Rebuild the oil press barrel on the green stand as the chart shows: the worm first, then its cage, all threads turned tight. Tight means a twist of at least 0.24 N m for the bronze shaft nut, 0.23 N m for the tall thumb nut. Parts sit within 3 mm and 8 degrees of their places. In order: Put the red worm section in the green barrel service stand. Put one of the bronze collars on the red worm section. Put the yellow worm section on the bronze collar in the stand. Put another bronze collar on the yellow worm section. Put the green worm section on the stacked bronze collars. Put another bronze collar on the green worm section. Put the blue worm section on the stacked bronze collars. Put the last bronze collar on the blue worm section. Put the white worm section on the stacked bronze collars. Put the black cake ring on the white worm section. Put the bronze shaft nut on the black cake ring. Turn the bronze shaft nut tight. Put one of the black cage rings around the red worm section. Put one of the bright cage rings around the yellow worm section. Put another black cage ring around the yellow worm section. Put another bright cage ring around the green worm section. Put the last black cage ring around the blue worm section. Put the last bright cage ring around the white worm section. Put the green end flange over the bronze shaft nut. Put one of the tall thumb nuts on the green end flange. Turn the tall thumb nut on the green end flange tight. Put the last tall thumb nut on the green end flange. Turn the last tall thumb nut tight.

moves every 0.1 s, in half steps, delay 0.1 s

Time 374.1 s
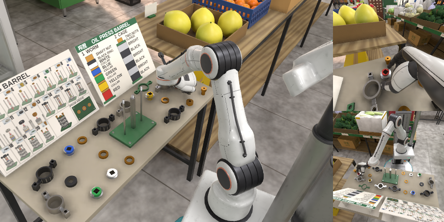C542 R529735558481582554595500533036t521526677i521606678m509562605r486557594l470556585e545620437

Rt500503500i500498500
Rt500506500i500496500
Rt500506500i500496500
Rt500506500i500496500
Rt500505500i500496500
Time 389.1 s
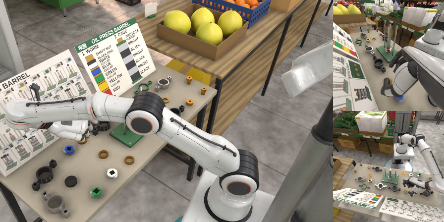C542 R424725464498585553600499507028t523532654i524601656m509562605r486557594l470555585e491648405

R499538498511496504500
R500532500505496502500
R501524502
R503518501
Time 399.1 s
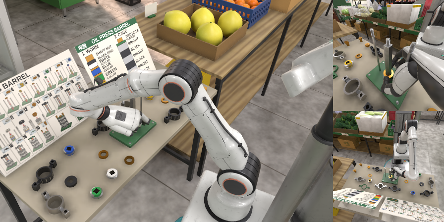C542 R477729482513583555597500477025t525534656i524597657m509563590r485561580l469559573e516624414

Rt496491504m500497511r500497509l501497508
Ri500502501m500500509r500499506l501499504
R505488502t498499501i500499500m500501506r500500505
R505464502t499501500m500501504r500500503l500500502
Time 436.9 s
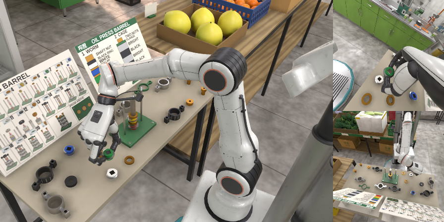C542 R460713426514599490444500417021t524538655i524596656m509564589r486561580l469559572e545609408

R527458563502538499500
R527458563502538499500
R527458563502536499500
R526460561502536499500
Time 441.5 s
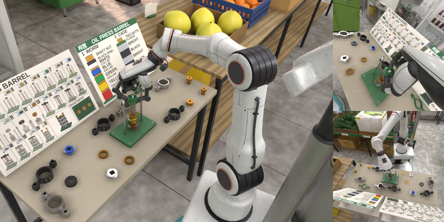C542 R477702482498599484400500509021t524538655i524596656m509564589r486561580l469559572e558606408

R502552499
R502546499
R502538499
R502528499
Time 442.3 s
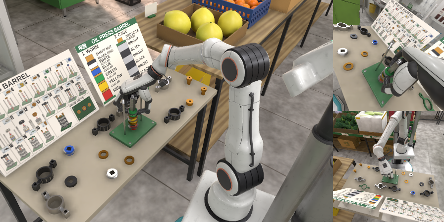C542 R477717482498599484400500509021t524538654i524596656m509564589r486561580l469559572e555608413

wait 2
Rt501508497i501492497
Rt500499500i500499500
Ri500501500
Rt500499500i500501500
Rt500499500i500502500
Rt500497501i500502500
Rt497495503i499505503m500498506r500497504l501498503
R499500498t499496503m500497510r500498504l501497505
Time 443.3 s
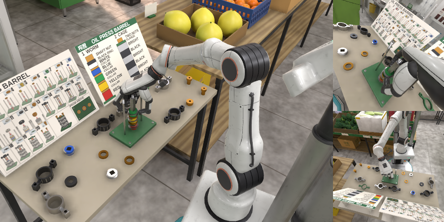C542 R477717482498599484400500509027t524534655i524599656m509564589r486561580l469559572e555608413

Rm500498511r500497509l501497508
Rm500500509r500499506
R502486499m500501507l500500504
R502462499r500500503l501500503
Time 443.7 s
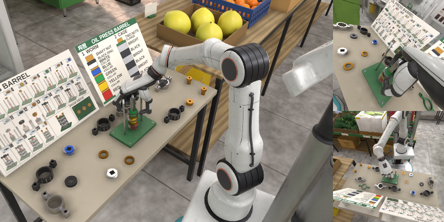C542 R477717482498599484400500509031t523530658i523603659m509562603r486558589l469556581e555607413

R502434499m500500503r500499504
R501412497m500500502r500500503l501500502
R500400496r500500502l500500502
R501392493l500500501
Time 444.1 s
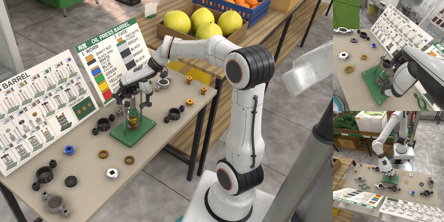C542 R477702482498599484400499509031t523531658i523603659m509562607r486557593l470556584e559606407

R503402472499496498500m500500499
R503422439497492499500
R503450411497488499500
R502470395495486498500m500500499
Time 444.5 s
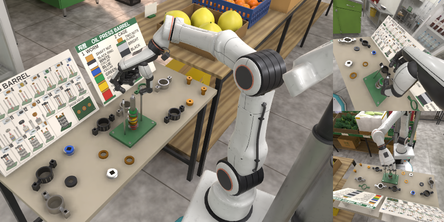C542 R477684473498599484400499505031t523531658i523603659m509562606r486557593l470556585e564604396

R501498394495484498500
R503532402495484498500
R501566418493484499500
R502590437494486501500
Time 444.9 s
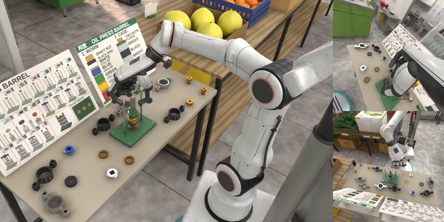C542 R477686451501598482400500494031t523531658i523603659m509562606r486557593l470556585e570604388

R501602455494486501500
R501606464496486500500
R501610473496486500500
R501612479496486500500
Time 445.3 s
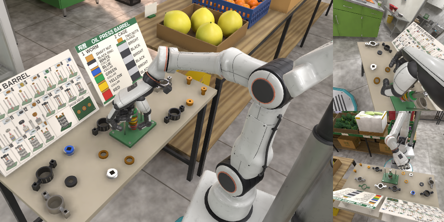C542 R477707442504598480401501483031t523531658i523603659m509562606r486557593l470556585e565604393

R500606487496488500500
R500596491498488501500
R500578496500492500500
R502556499
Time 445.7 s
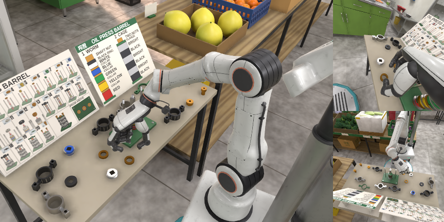C542 R477729439507597477403501474031t523531658i523603659m509562606r486557593l470556585e556606405

R503534501501500502500
R502518499
hold
hold
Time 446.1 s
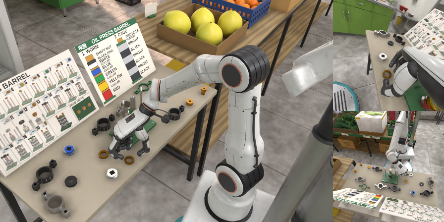C542 R477736439507597477404501473031t523531658i523603659m509562606r486557593l470556585e553607408

hold
R497512499t500501499i500498499
R495526498t500504499i500496499m500500497r500500498l501500498
R495528498t500501500i500499500m500499500r500500501l501500500
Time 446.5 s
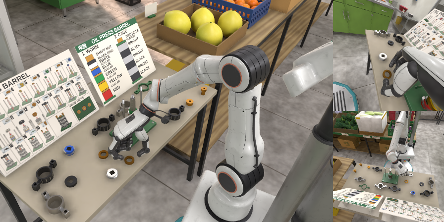C542 R477738438507597477404500474030t523531657i523602659m509562605r486557593l470556584e552607409

R497522497t500502499i500498499m500500499r500500499l500500499
R499516498501500502500t500504499i500496499m500500495r500500496l500500496
R500512500m500500495l501501496
R502510499t500502498i501498498m500500495r500500496l501501496
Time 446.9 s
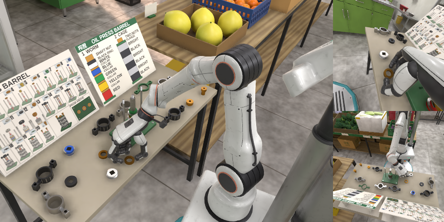C542 R476742438506597477404500474024t524535655i524598657m509562601r486557590l470556581e550608411

Rt500500498i500501498m500500496r500501496l501501497
R502508499t500498499i500502499m500500496r500501496l500501497
Rt499498501i499503501r499501498
Rt500503501i500498501m500500501r499500501l500500501
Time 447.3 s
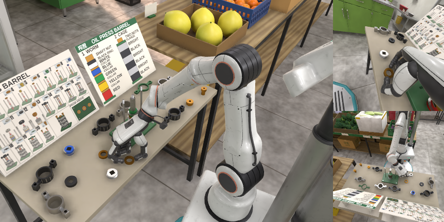C542 R476743438506597477404500474022t524536653i524597655m509562595r486558585l470557577e550608411

Rt500508499i501493499
Rt501514498i502487497m500501500r500501499l501500500
Rt500515496i502486495m500501496r500501497l500501497
Rt501515496m500500496r500501496
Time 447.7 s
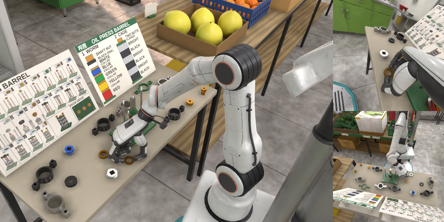C542 R476743439506597478404500474018t525539653i524593655m509563595r486559585l469558577e550608411

Rt501516495i502487495m500500496r500501496l500501497
Rm500501497l500501497
Rm500501497r500502498
R501504497
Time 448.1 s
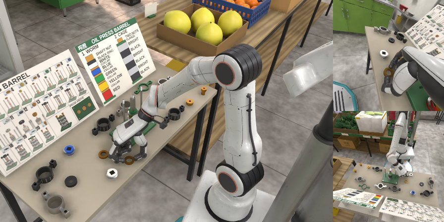C542 R476742439506597478404500474018t525539654i524594655m509563591r486559581l469559573e550608411

R501498497
R501490497
R502478499
R500468500t502511496i502490497m500501499r499501498l501500499
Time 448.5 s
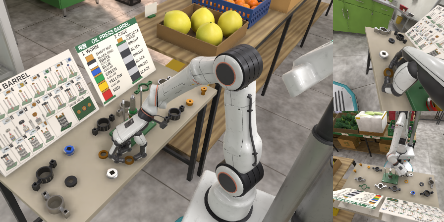C542 R476740438506597478404500473018t523540654i524593655m509563590r486561580l469559573e551608410

R500458500500502500500t502507498i501495499m500501498l500501499
R502448499500504500500t502506498m500500499
R502430499500506500500
R503416501499508498500t501507497i501494498m500500501
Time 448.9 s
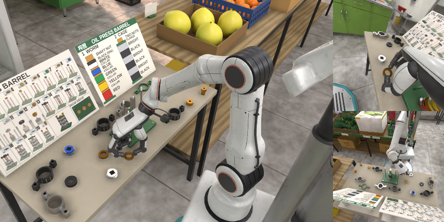C542 R476729438505597478403500476017t525541654i525593656m509564588r485561579l468560572e557605403

R503406501499510498500t501509496i501493497l501499501
R502400504498512501500t500510496i501491496
R507400515498512501500t501511495i502489495
R512404530499512498500t501513495i502487495l501500500
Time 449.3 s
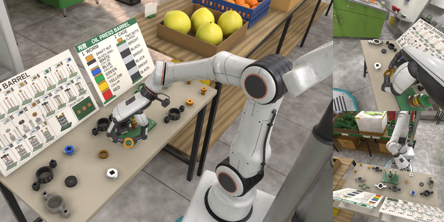C542 R476708440502597477401499485016t525541654i524593656m509564589r485561579l468559572e567604392

R519418551499512498500i502487494
R525432568499512498500t501516494i502484494
R525442581497510499500
R519450588499510498500
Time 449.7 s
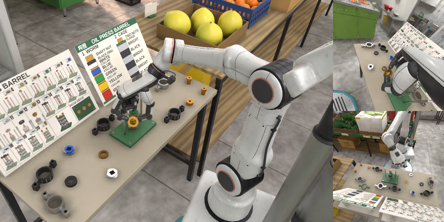C542 R481693453500597477400499494016t525541654i524593657m509564589r485561579l469559572e568604391

R506462594499512498500
R493474594499512498500
R482488585501510497500
R478498572501508497500
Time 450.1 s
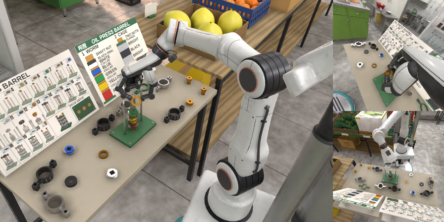C542 R481686472499597476400500502016t525541654i524593657m509564589r485561579l468559572e561605402

R479504554
R482504537
R490502520
R495500509
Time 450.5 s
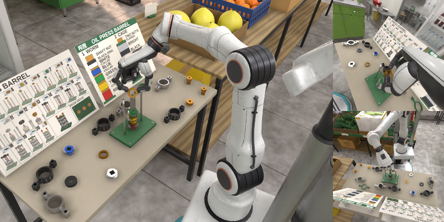C542 R477687481500597476400501504016t525541654i524593657m509564589r485561579l468559572e557607410

R499500503t501515494i503486493
Rt500510496i502490495m500500499
R502500499501500502500t500507498i501493497
hold
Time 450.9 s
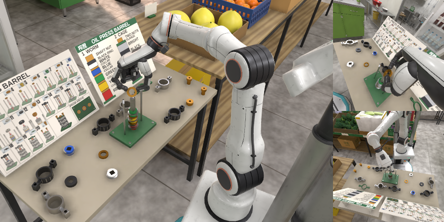C542 R477687481499597476400500504016t525541655i524593657m509564588r485561579l468559572e557607410

hold
R501502497493500503500t500507497m500500501
R502508495485500507500
R502512495482500508500t500508497i501492497
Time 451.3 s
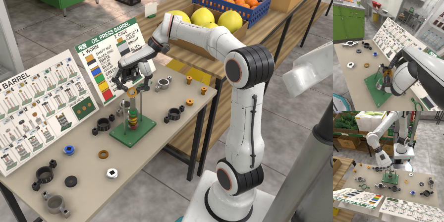C542 R477688481496596472400498504016t525541655i524593657m509564589r485561579l469559572e557607412

R501512493481500507500
R500512496486500504500t500510496i502491496
R499510498t500509496
R501512497t500507497i501493497
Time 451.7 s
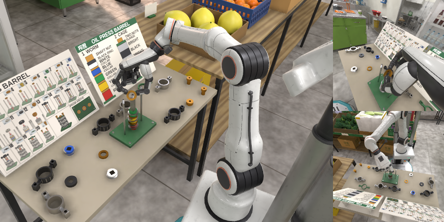C542 R476691479493593463400495505016t525541655i525593657m509564589r485561579l468559572e556608416

R501512497
R502514499
R500516500
R500520500t500509497i501491496
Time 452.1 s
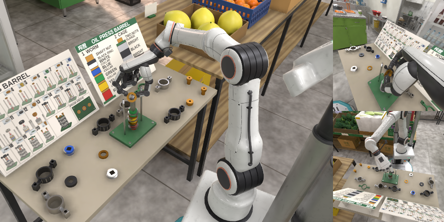C542 R476693479493593463400494505017t525540654i524592656m509564589r485561579l469559572e555608416

R502522499t500511496i502490496
R502524499t500513496i502489496
R502528499t499515495i502487496
Rt500517494i502486495
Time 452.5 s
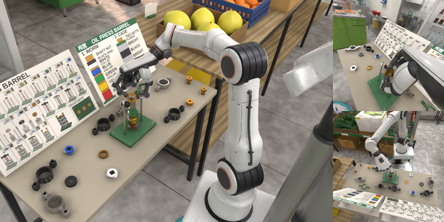C542 R476695479493593463400494505017t526540654i525592655m509564589r485561579l469559572e555609417

Ri502485495
hold
R502512499500500500500
hold
hold
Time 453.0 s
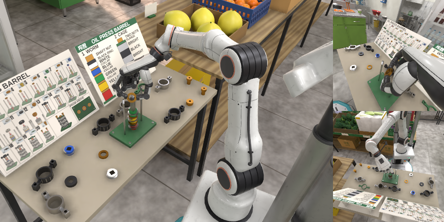C542 R476696479493593463400494505017t526540653i524592655m509564589r485561579l468559572e555609417

R502496499
R502482499
R502470499
R502464499t501513496i502488495
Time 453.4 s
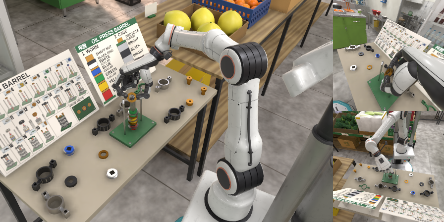C542 R476694479493593463400494505017t525541654i524593656m509564589r485561579l468559572e555608416

R502464499t500508498i501492497m500500499
R500466500
R502478499t501508498
hold
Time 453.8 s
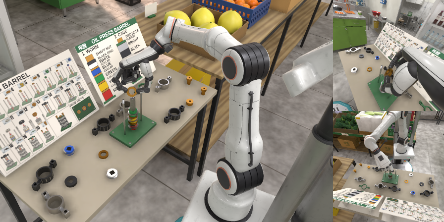C542 R476687479493593463400494505017t524540655i524593656m509564588r485561579l469559572e556608415

hold
hold
R503484501
R510472507
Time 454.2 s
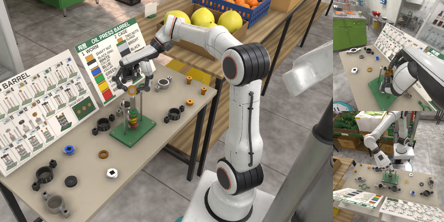C542 R477686479493593463400494505018t524540655i524593656m509564588r485561579l468559572e556608415

R529474520497498499500t501509497m500500501
R548484533495498498500i501493497
R563494546493496499500i501492497
R568504552490494498500t502511497i502490496
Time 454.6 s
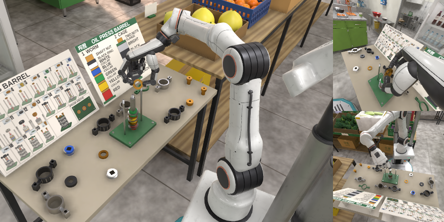C542 R486682486494592461400495503017t524540655i524593656m509564589r485561579l469559572e557609419

R564524556490494498500t502512496i502489495
R556542558489494496500t502514495i502487494
R541558554491494495500t502515495i503486494
R525570548491494495500t502517494i503484493
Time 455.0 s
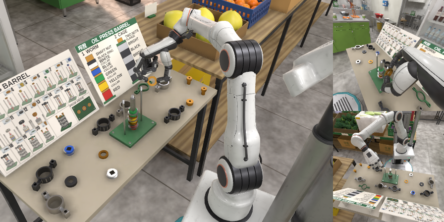C542 R498690497497589454400496500017t525540654i525593656m509564589r485561579l468559572e556615433

R511578543492494497500
R506584541492494497500
R502582537492494497500
R502582537492494497500
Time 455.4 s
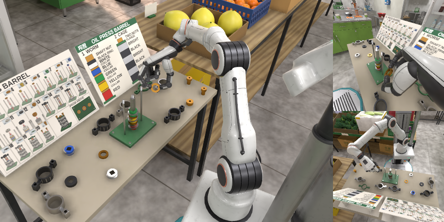C542 R500707506501585448400498495017t525541655i525593656m509564589r485561579l469559572e554626449

R501584535494496496500
R501584530495496498500
R500580524495496498500
R501574517495496498500
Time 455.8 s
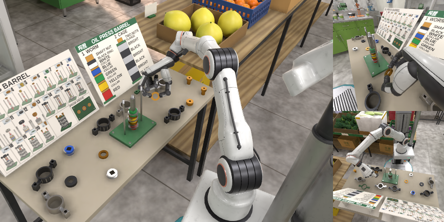C542 R500725513504582442400500492017t525541655i525593656m509564589r485561579l468559572e551641462

R500560509
R501546502
R500532500
R500524500
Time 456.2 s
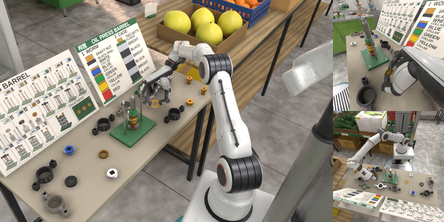C542 R500736515506581441400500490017t525541655i525593656m509564589r485561579l469559572e550648466

R501516497t502513496i502488495
R501510497t501508498i501492498m500500499
R501506502t501507498i501493498
R501506506
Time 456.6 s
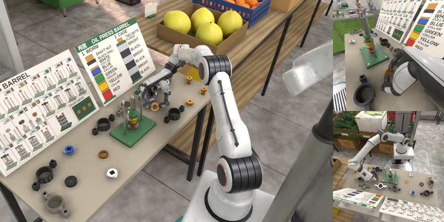C542 R500739515505581441400500491017t525540655i524593656m509564588r485561579l469559572e550649467

R501506506i501492497
R501506506
R500506504
R499506503
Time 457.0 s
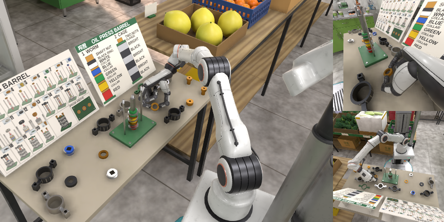C542 R500741517505581442400500491017t526540655i524593656m509564588r485561579l468559572e549652468

R499506503
R501506502
R500504500
R502504499t500509497i501492497m500500501
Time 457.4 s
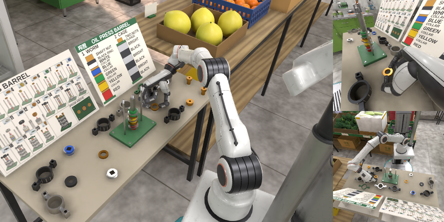C542 R500742518505581442400500491017t526540655i524593656m509564588r485561579l469559572e549653469

R501504497t500511496i501490496
Rt500512496i502489496
Rt500514495i502487495
Rt500516495i502486495
Rt500512496i502489496
Rt500504499i501496499
Rt500499500i500501500l500500501
Rt500498500l500500501
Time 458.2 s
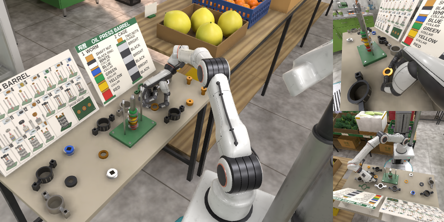C542 R500742518505581442400500491018t527539655i525593655m509564589r485561579l468559572e549653469

Rt499498500i499502500l501500500
Rt499498500i499503500l501500500
Rt498494502i499507501m500499502r500499502l501499501
Rt497493502i499509501m500499508l500500504
